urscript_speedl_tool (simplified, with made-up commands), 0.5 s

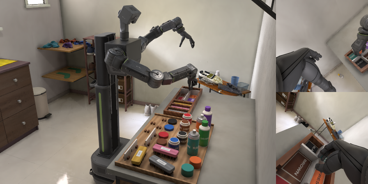R 391 668 1733, 0 100 1, 40 -1 92, 16, tips 13 25 104, 20 54 105, 5 53 105, -8 34 55, -18 33 50. L 379 389 1934, 0 100 0, -92 0 39, 81, tips 13 10 103, 18 -89 104, 3 -90 105, -11 -90 102, -24 -88 86. Base. Camera 734, 0 37 93, 100 0 0

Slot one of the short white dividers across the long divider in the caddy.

right: speedl(in_tool([0.000, 0.000, 0.005, 0.00, 0.00, 0.00]), a=5)
right: rq_move(203)
right: set_thumb([0.000, 0.000, 0.000])
right: set_index([0.002, 0.000, 0.002])
right: set_middle([0.000, 0.000, 0.000])
right: set_ring([0.000, 0.000, 0.000])
right: set_little([0.000, 0.000, 0.000])
left: speedl(in_tool([0.000, 0.000, 0.000, 0.00, 0.00, 0.00]), a=5)
left: rq_move(0)
left: set_thumb([0.000, 0.000, 0.000])
left: set_index([0.000, 0.000, 0.000])
left: set_middle([0.000, 0.000, 0.000])
left: set_ring([0.000, 0.000, 0.000])
left: set_little([0.000, 0.000, 0.000])
set_base([0.000, 0.000, 0.000])
